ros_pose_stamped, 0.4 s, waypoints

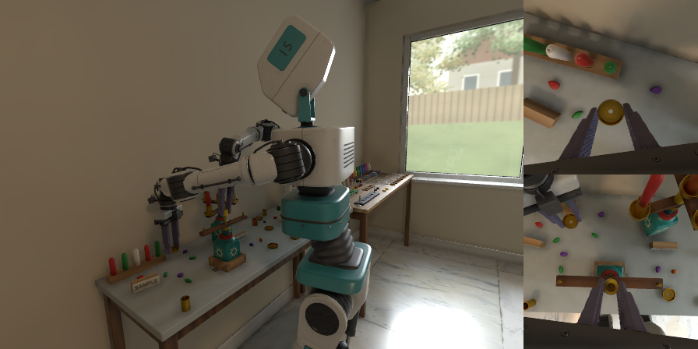R 396 47 221, 20 -6 -98, -30 -96 0, 23. L 599 142 73, 0 0 -100, 22 -98 0, 47. Base. Camera -227 881 528, 47 -87 -16, -88 -47 -4
right_pose: {position: {x: 0.3958, y: 0.0467, z: 0.2210}, orientation: {x: 0.983, y: -0.149, z: 0.105, w: 0.015}}
right_gripper: {position: 0.0233}
left_pose: {position: {x: 0.5992, y: 0.1417, z: 0.0730}, orientation: {x: -0.994, y: -0.111, z: -0.001, w: 0.001}}
left_gripper: {position: 0.0473}
base: {forward: 0.0000, left: 0.0000, turn_left: 0.000}

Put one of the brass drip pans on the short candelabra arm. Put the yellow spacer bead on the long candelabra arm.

right_pose: {position: {x: 0.3958, y: 0.0466, z: 0.2146}, orientation: {x: 0.983, y: -0.149, z: 0.105, w: 0.015}}
right_gripper: {position: 0.0000}
left_pose: {position: {x: 0.5992, y: 0.1418, z: 0.0734}, orientation: {x: -0.994, y: -0.111, z: -0.001, w: 0.001}}
left_gripper: {position: 0.0373}
